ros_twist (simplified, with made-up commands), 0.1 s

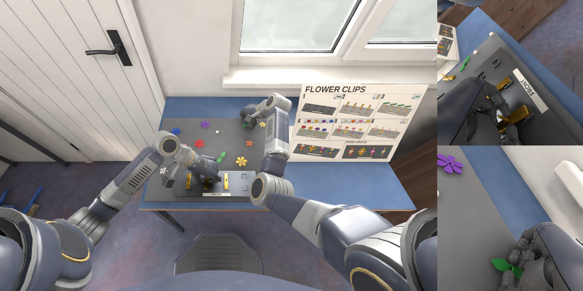R 640 -133 4, 0 0 -100, 86 52 0, 4, tips 18 33 106, 18 60 108, 7 44 74, -10 40 66, -21 39 60. L 352 41 15, -3 -1 -100, 11 99 -1, 3, tips 17 -34 106, 18 -58 107, 6 -45 63, -10 -43 56, -22 -42 51. Base. Head 0 56. Camera 104 1 628, 56 0 -83, 0 -100 0

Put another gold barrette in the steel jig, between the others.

right_twist: {linear: {x: 0.000, y: 0.000, z: 0.000}, angular: {x: 0.00, y: 0.00, z: 0.00}}
right_gripper: {position: 0.000}
right_thumb: {thumb_x: 0.000, thumb_y: 0.000, thumb_z: 0.000}
right_index: {index_x: 0.000, index_y: -0.010, index_z: 0.000}
right_middle: {middle_x: 0.000, middle_y: 0.000, middle_z: 0.000}
right_ring: {ring_x: 0.000, ring_y: 0.000, ring_z: 0.000}
right_little: {little_x: 0.000, little_y: 0.000, little_z: 0.000}
left_twist: {linear: {x: 0.009, y: 0.003, z: -0.002}, angular: {x: 0.00, y: 0.00, z: 0.00}}
left_gripper: {position: 0.000}
left_thumb: {thumb_x: 0.000, thumb_y: 0.000, thumb_z: 0.000}
left_index: {index_x: 0.000, index_y: 0.000, index_z: 0.000}
left_middle: {middle_x: 0.000, middle_y: 0.000, middle_z: 0.000}
left_ring: {ring_x: 0.000, ring_y: 0.000, ring_z: 0.000}
left_little: {little_x: 0.000, little_y: 0.000, little_z: 0.000}
cmd_vel: {linear: {x: 0.000, y: 0.000}, angular: {z: 0.00}}
head: {pan: 0.00, tilt: 0.00}
